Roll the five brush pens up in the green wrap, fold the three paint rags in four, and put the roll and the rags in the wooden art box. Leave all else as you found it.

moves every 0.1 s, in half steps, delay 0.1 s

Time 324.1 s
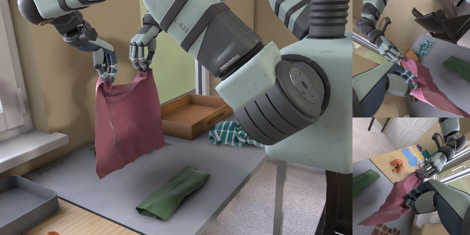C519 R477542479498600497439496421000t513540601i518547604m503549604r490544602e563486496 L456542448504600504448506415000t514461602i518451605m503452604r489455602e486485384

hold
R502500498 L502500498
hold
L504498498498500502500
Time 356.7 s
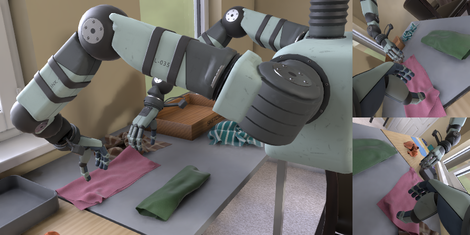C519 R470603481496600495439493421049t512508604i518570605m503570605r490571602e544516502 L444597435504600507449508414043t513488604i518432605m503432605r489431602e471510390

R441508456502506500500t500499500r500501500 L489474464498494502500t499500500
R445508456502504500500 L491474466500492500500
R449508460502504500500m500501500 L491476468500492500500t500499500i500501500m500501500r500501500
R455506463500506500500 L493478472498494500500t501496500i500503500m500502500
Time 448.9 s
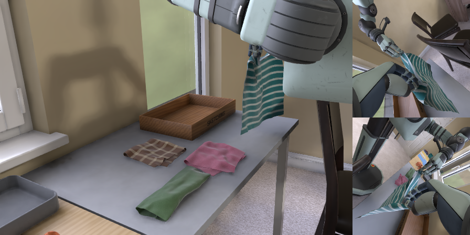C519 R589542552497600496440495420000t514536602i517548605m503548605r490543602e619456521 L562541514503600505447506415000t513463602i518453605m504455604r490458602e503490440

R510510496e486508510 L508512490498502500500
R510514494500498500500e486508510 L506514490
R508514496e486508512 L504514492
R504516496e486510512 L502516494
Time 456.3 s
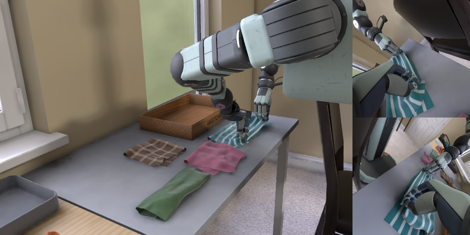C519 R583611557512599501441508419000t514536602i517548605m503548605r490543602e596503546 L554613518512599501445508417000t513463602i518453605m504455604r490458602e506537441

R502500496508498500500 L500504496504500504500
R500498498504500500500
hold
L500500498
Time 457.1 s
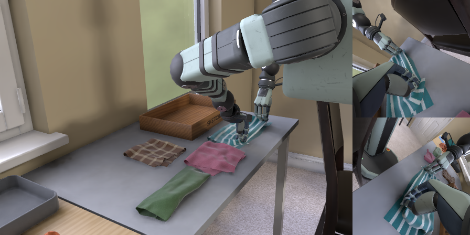C519 R583612557511599507442512420000t514536602i517548605m503548605r490543602e593501545 L553615518509599504445508417000t513463602i518453605m504455604r490458602e506537441

Rt500507497i500492497m500497498r500502500 L498498492t500499499i499503498m500498500r500494500
R504498500502500502500t499499501i500498500m500500499r500505500 L498498492502500502500t499506502i499499500m500497501
R504496502t498489502i500505500m500506500r500509500 L496498492t499511502i499494500m500493501r500494500
R502496502502500502500t498491502i500503500m500503500r500506500 L498498492502500502500t500509502i499497500m500497501r500496500
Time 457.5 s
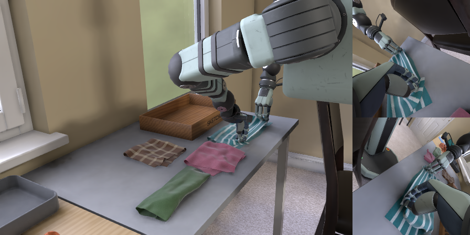C519 R584612558509599508441512420001t514535603i518549605m503549605r490546602e594501545 L553615517508600505445508417001t513466603i518452605m504452605r490453602e505537440

R502498502t498488502i500506500m500505501r500507500 L498498494t500508501i500495500m499494500r500494500
R504498500500500502500t499496501i500502501m500501501r500503500 L498498494502500502500t500502500i500499500m500499500r500496500
R504496500t500495500i500504500m500504500r500505500 L498498494t500504500i500496500m500496500r500494500
R504496502500500502500t501500500i500501500m500501500r500502500 L498498494500500502500t500501500i500499500m500499500r500498500
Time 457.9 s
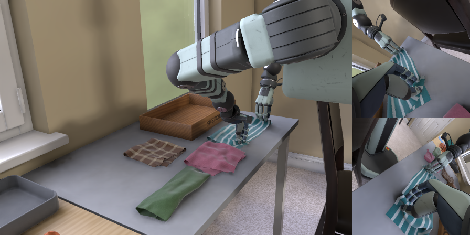C519 R584611559508599508441511420017t512524605i518554606m503554605r490554602e596501545 L552615516507600506445508417014t512474604i518447605m503447605r490447602e503537439

Rt500497500i500504500m500504500r500504500 L498498494500500502500t500504500i500496500m500496500r500495500
R502498500502498502500t500499500i500501500m500501500r500501500 L500500492502500502500t500501500i500499500m500499500r500499500
R504498502502498504500t500496500i500504500m500504500r500504500 L498500492t500504500i500495500m500496500r500496500
Rt500493500i500506500m500507500r500507500 Lt500507500i500493500m500494500r500494500
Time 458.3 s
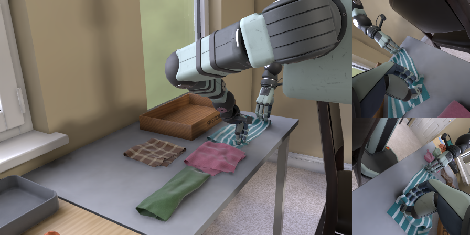C519 R585611560506599509442511419022t512522605i518557605m503557605r490557602e597501546 L551615515505600506445508417020t512477604i518444605m503444606r490444602e502537438

Rt500491500i500509500m500509500r500509500 L500498496t500510500i500490500m500491500r500491500
Lr500492500
hold
R500496498 Lr500498500
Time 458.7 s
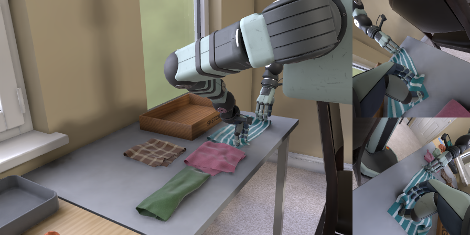C519 R585611560506599509442510419039t512514605i518565605m503565605r490566602e597501546 L551615515505600506445508417038t512486605i518435605m503435606r490435602e502536438

L500496498
R502486498498500502500 L500486496500500502500
R502472498496500504500 L498474496500498502500
R500464498494500504500 L498462494498498502500
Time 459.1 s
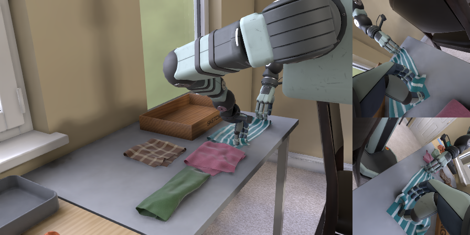C519 R585609560504600508442509419040t512513605i518566605m503566605r490566602e598501546 L551613515504600506445508417039t512487604i518434605m503435606r490434602e502536438

R500464498494500504500 L496456492e488478498
R498474498494500504500 L496458490498498500500
R494486496t500499500i500501500m500501500r500501500 L494462488498496500500
R486494490496500502500 L488464486500496502500
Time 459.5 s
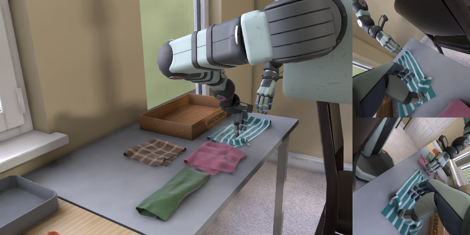C519 R584603560502600503441503419040t512513605i518566605m503566605r490566602e601497545 L550603513504600505447506415040t512487604i518434605m503435606r490434602e498529437

R475498483496502504500 L483466481500496500500
R467502477496502504500t500498500i500502500m500502500r500502500 L479466477500494500500
R459502473i500501500m500501500r500501500 L475466473500494500500
R453502467498500502500t500498500i500502500m500502500r500502500 L471468471500494500500
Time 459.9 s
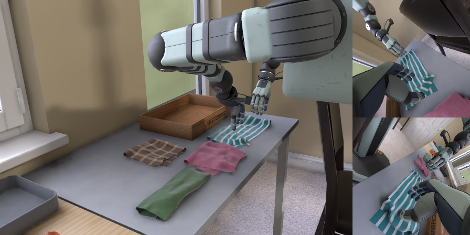C519 R579604556499600500441500420043t512512605i518567605m503567605r490568602e599497545 L546597510503600505450506414040t512487604i518434605m503435606r490434602e494525434

R449502466498502502500 L469470469498492500500e473482471
R449504466498502502500t500498500i500502500m500502500r500502500 L469470471498492500500e477486473
R453504467498502502500 L471472471500494500500e477486471
R455502469498500502500t500498500i500502500m500502500r500502500 L473478473500496500500e481486475
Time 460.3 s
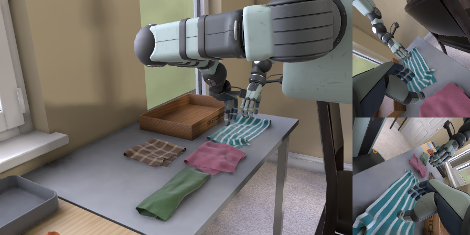C519 R567605549498600499440498420047t512510605i518569605m503569605r489569602e593497544 L539591503503600504455505411040t512487604i518434605m503435606r490434602e488521427

R459502471498500502500 L477482477500496500500e483486477
R469502477t501498500i500502500m500502500r500502500 L483486483500496500500e487492480
R480500485 L490490486
R490498490 L494494492500498500500
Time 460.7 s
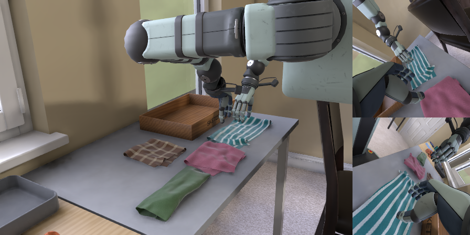C519 R559605544497600498440497420051t513508605i518571605m503571605r489571602e588497543 L535587499503600505458505410040t512487604i518434605m503435606r490434602e484518421

Rt500499500
R502498498
hold
hold
R498502498500502500500
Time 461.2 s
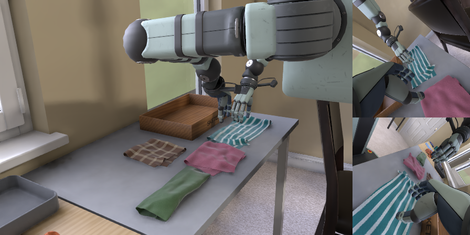C519 R559606543497600498440496420052t513507605i518571605m503571605r489572602e588497543 L534587499503600505458505409040t512487604i518434605m503435606r490434602e483518420

R498508496
R498514496500502500500
R496516496500504500500
R496518496
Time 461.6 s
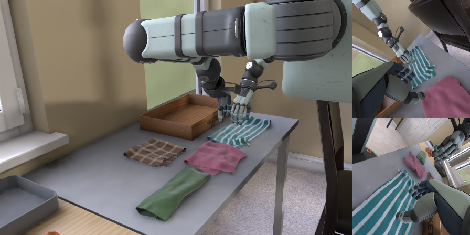C519 R558608543498600497439496421052t513507605i518571605m503571605r489572602e588499543 L534587499503600505458505409040t512487604i518434605m503435606r490434602e483518420

R498518496
R498516496
R498516496
R500516498
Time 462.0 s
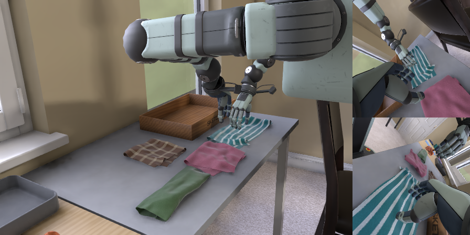C519 R557612543497600497438496422052t513507605i518571605m503571605r489572602e587503544 L534587499503600505458505409040t512487604i518434605m503435606r490434602e483518420

R502514498
R502512496
R500508496
R500502498
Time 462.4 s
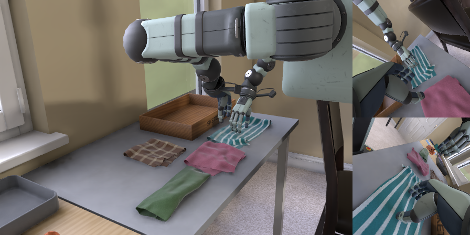C519 R558616543498600497438496422052t513507605i518571605m503571605r489572602e587506544 L534587499503600505458505409040t512487604i518434605m503435606r490434602e483518420

hold
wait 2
R500502498
R500504496
R500506496500502500500
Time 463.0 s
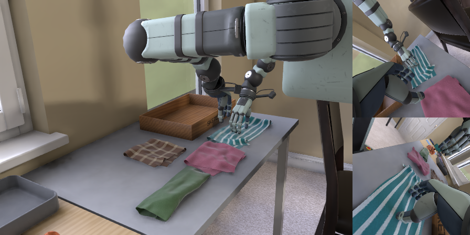C519 R558617543497600497438496422052t513507605i518571605m503571605r489572602e587507544 L534587499503600505458505409040t512487604i518434605m503435606r490434602e483518420

R500506498
R502506498
hold
Rt500501500
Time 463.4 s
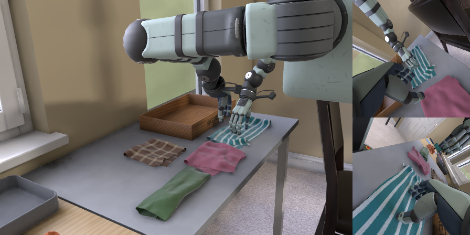C519 R557617543497600498437497422053t513506605i518571605m503571605r489572602e587508544 L534587498503600505458505409040t512487604i518434605m503435606r490434602e483518420

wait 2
Rt500502500i500499500r500498500
Rt500507500i500496500m500498500r500494500
Rt500511500i500494500m501497500
Rt500513500i500494500m501496500
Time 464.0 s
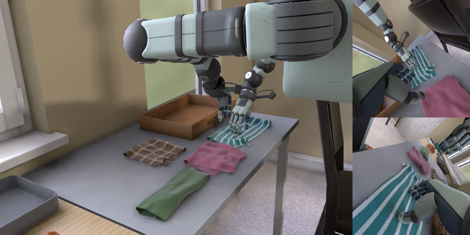C519 R557617543498600498437497422048t513508604i518568605m503570605r489567602e587508544 L534587499503600505458505409040t512487604i518434605m503435606r490434602e483518421

Rt501516498i499493499m500495499r500497500
Rt501511498m500495499r500496500
Rt501507499i500496500m500495500r500494500
R502502496t500501500r500494500
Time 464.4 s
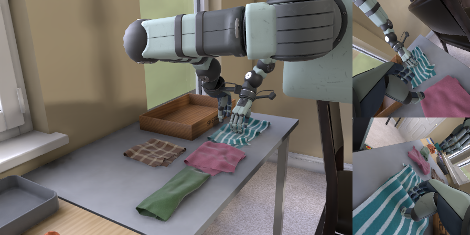C519 R557617543498600498437497422031t513520603i517562605m503565604r489564602e587508544 L534587499503600505458505409040t512487604i518434605m503435606r490434602e483518420

Rt500499501r500497500
R502504498t500497501i500501500m500501500r500501500
Rt500495501i500502500m500501500r500504500
R502506498500500502500i500503500r500504500
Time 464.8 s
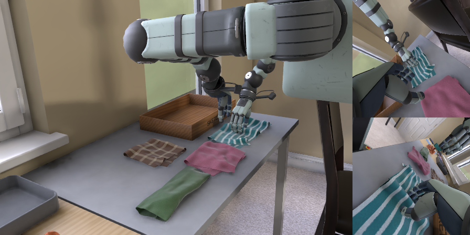C519 R557617543497600497437496422029t513520603i518561605m504563605r489560602e587508544 L534587499503600505458505409040t512487604i518434605m503435606r490434602e483518420

Rt500496501i500501500m500498500r500501500
Rt500496501
R502506500498500500500t500498501i500497500m500497500r500498500
Rt500502500i500498500m500499500r500495500
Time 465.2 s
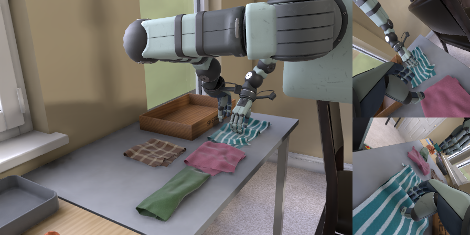C519 R557617543496600497437496422030t513520603i518563605m504562605r489562602e587508544 L534587499503600505458505409040t512487604i518434605m503435606r490434602e483518420

R504504498t501510498i500494499m500498499
Rt501519496i500489498m500495499r500496500
R502504498498500502500t502520494i500488497m500494498
R500504498t502516495i500490498m500494499r500497500
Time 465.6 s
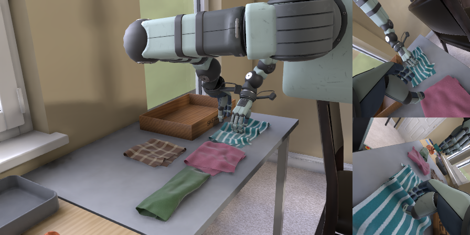C519 R557618543496600496437495422007t514535600i518553603m504557604r489557602e588509544 L534587499503600504458505409040t512487604i518434605m503435606r490434602e483518421

Ri500493498m500495499r500496500
R504502498t500504499i499495499m500497500r500496500
R504504498498500500500t500505499i499494499m500497500r500496500
R504506498t500504499i500495499r500497500
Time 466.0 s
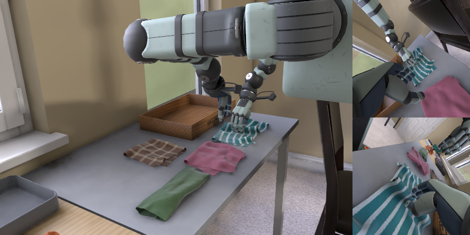C519 R557618543495600496437494422001t514538600i517551603m504553603r489553602e588509544 L534587499503600505458505409040t512487604i518434605m503435606r490434602e483518420

R502506498t501507498i500493499m500496500r500497500
R502506498500500500500t501506498i500493498
Rt501509496i500491497m500495499r500498500
R504506498498500500500r500498500
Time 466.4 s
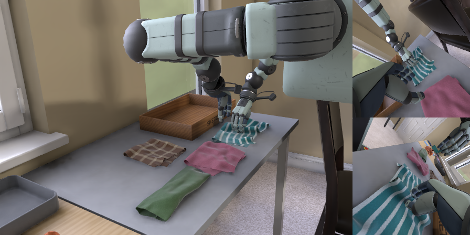C519 R557617543495600495437492422000t514538600i518550604m504552604r489550602e589510545 L534587499503600505458505409040t512487604i518434605m503435606r490434602e483518420

Rt501511496i500490497
R504506498500500500500i499490497m500495499
R504506496500500502500t501511495m500495498
R504506496t501512495i499489496m500494498r500498500
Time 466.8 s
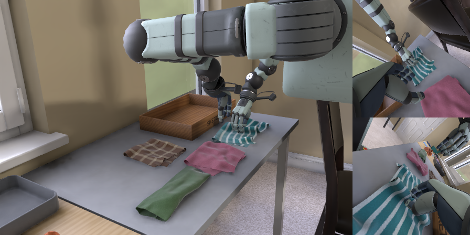C519 R557617543494600494438491422000t514539601i518551604m503552605r489549602e589511545 L534587499503600505458505409040t512487604i518434605m503435606r490434602e483518420

R502506498498500500500i500488496
hold
hold
R504506496500500500500t501513494m501494498
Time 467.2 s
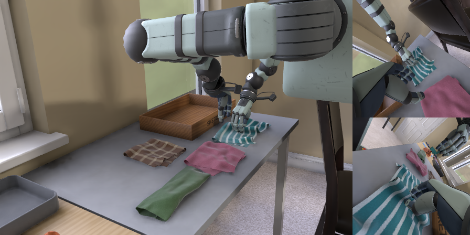C519 R557617543493599492438489422000t514538601i518550605m503551604r489547602e590511545 L534587499503600505458505409040t512487604i518434605m503435606r490434602e483518420

Rr500499500
R504504496
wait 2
R504500498 L498498494
R504492496 L496496490500498500500
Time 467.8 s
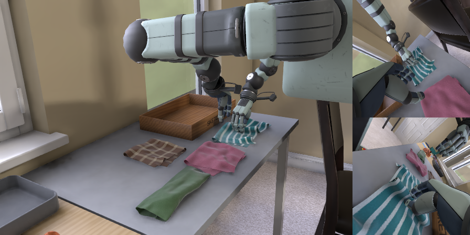C519 R557617543492599492438489422000t514538601i519551605m504551605r489547603e590511545 L534587499503600505458505409040t512487604i518434605m503435606r490434602e483518420

R504484496500500498500i498487495 L492494486
R502476496m500494498r500499500 L489492482500498500500
R502468496 L489492478500496500500
R502464498 L487494476
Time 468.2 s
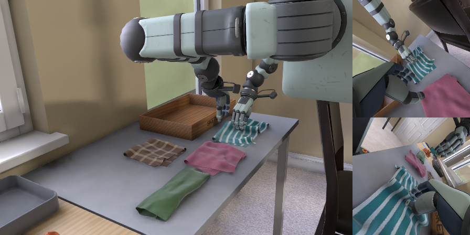C519 R558614543493599492438489422000t514539601i517551605m504550605r489547603e590508545 L533586496503600504459505409040t512487604i518434605m503435606r490434602e482517418

R500464498500500498500 L485494474500496500500
R500464496 L483494475
R500460496500498500500 L483492475500496500500
R500456496 L481492475
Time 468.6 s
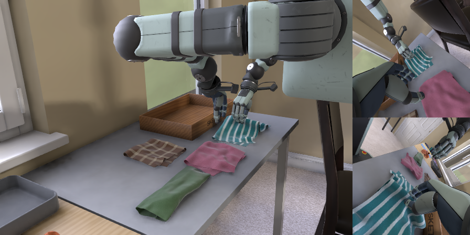C519 R558606542494600492438490422000t514538601i517551605m504550605r489546603e590499544 L529584491503600504462505408040t512487604i518434605m503435606r490434602e479515411

R500450494500498500500 L477492475500496502500e489502470
R498444492t502514493 L473492473500496500500e489500466
R494442488500496500500 L469494473500496500500e489498464
R492440486 L467494473
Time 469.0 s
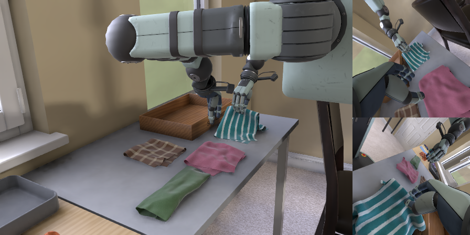C519 R557595542494599492439490421000t514538601i517551605m504550605r489546603e591488541 L523583486502600504465505406040t512487604i518434605m503435606r490434602e477515404

R492444486500498500500 L467494473500498500500
R494450484500498498500 L469494473500496500500
R492458484 L471496477
R489466482500498500500 L473498479
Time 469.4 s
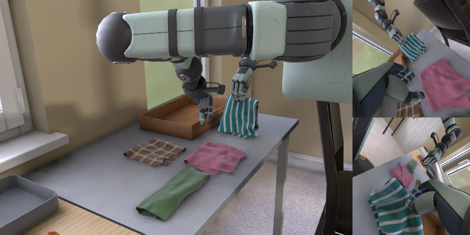C519 R556583539495600492441491420000t514538601i517551605m504550605r489546603e590479537 L516582480502600505467505406040t512487604i518434605m503435606r490434602e475513396

R485472476498498502500 L473500477
R481476469496498502500 L473502477
R475478461496498504500 L473504477
R473480457496498504500 L473504477
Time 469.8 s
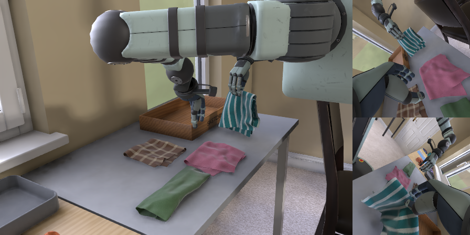C519 R553578534494599491442489419000t514538601i517551605m504550605r489546603e590475535 L511582476502600505467505406040t512487604i518434605m503435606r490434602e474513391

R471482455494498504500 L473504479
R471484455494500504500 L475504481
R475486459494500504500 L479506483
R477488463496500504500 L484506484e500508484
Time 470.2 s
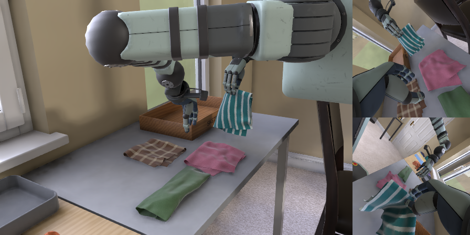C519 R546574525491599487443484419000t514539601i517551605m504550605r489546603e587472532 L505583472502600505467505406040t512487604i518434605m503435606r490434602e474513384

R481490473496500504500 L488504488e502510488
R487492480e498500502 L492500492
R496498488e500502502 L496500496
hold
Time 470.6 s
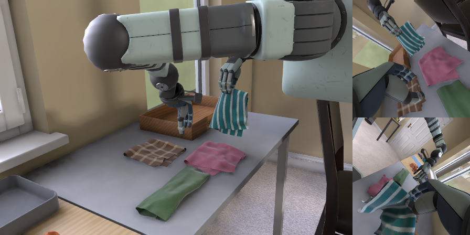C519 R542572519489598484443481420000t514539601i517551605m504550605r489546603e586471531 L502584469502600505467505406040t512487604i518434605m503435606r490434602e474514381

hold
R502498500
hold
hold
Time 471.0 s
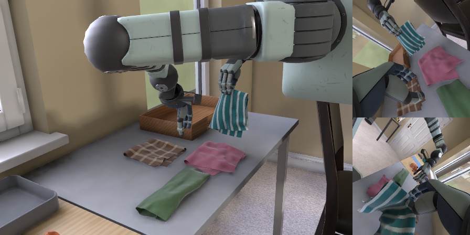C519 R542573518489598484444481420000t514539601i517551605m504550605r489546603e587471531 L502584469502600505467505406040t512487604i518434605m503435606r490434602e474515381

hold
hold
L504500500
hold
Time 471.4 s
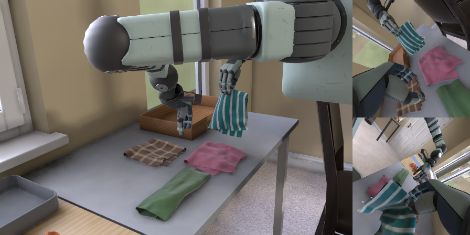C519 R542572518489598484443481420000t514539601i517551605m504550605r489546603e587471531 L502584469502600505467505406040t512487604i518434605m503435606r490434602e474515381

hold
L500498498
hold
hold
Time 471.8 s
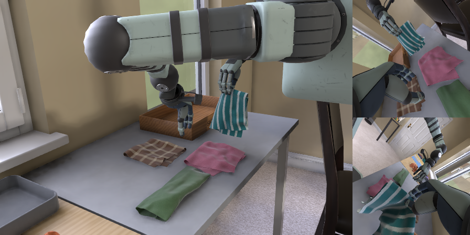C519 R542573518489598484443481420000t514539601i517551605m504550605r489546603e587471531 L502584469502600504467505406040t512487604i518434605m503435606r490434602e474515381

hold
R504512502492498506500
R506526508486498510500
R510536514482500513500t502514494
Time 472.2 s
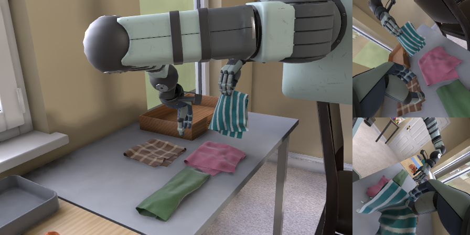C519 R542574518487597480445476420000t514539601i517551605m504550605r489546603e587473533 L502584469502600505467505406040t512487604i518434605m503435606r490434602e474515381

R515536518482500515500
R519532519488500510500i500486495r500499500
R521524521494500506500m500494497
R523516525t502514493m500493497
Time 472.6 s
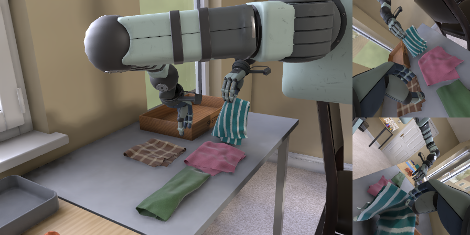C519 R545582523479593470447463424000t514539601i517551605m504550605r489546603e592487541 L502584470502600504467505406040t512487604i518434605m503435606r490434602e474515381

R525512531498500500500i500485494
R529510537r500499500
R533510541
R533510541
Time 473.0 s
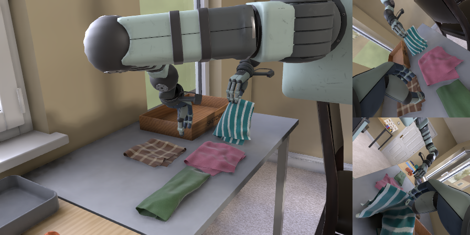C519 R550585531478592468447462424000t514539602i518551606m503549605r489545603e597493544 L502584469502600505467505406040t512487604i518434605m503435606r490434602e474515381

R533510541
R531514539
R529516535
R527520533
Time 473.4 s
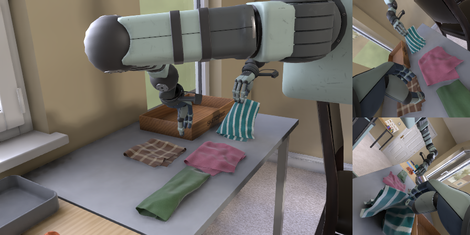C519 R557588540478592468447461424000t514539602i518551606m503549605r489545603e603499546 L502584470502600505467505406040t512487604i518434605m503435606r490434602e474515381

R525524531502498500500
R525528529
R523532527504500498500
R523532527
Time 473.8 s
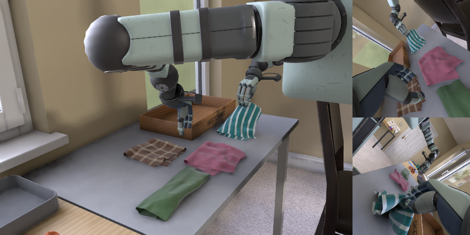C519 R562594548479593469448462424000t514539602i518551606m503549605r489545603e608509547 L502584470502600504467505406040t512487604i518434605m503435606r490434602e474515381

R521532525504500498500
R521532523504500498500
R519532523504500498500
R519534523504502498500
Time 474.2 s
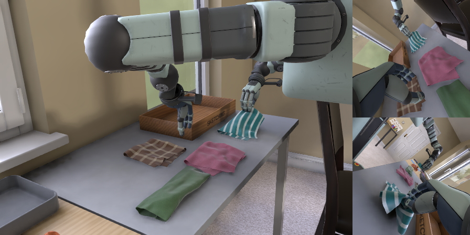C519 R567601554480594471447465423000t514539602i518551606m503549605r489545603e611518547 L502584470502600504467505406040t512487604i518434605m503435606r490434602e474515381

R519534521504502498500
R519534519504502498500
R517530517504502498500
R512522514
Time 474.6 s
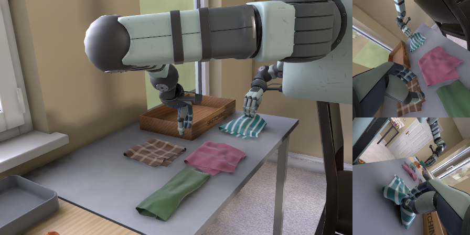C519 R571609560481595473446467423000t514539602i518551606m503549605r489545603e613528545 L502584470502600504467505406040t512487604i518434605m503435606r490434602e474515381

R506514508502502498500
R504508502
hold
hold
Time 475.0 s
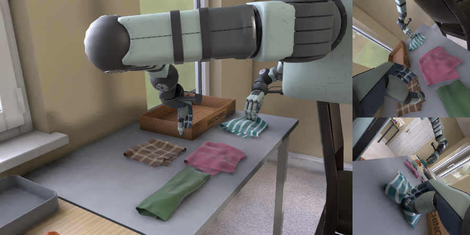C519 R572613562482595474444469423000t514539602i518551605m503549605r489545603e614532544 L502584470502600504467505406040t512487604i518434605m503435606r490434602e474515381

hold
hold
hold
R498496496
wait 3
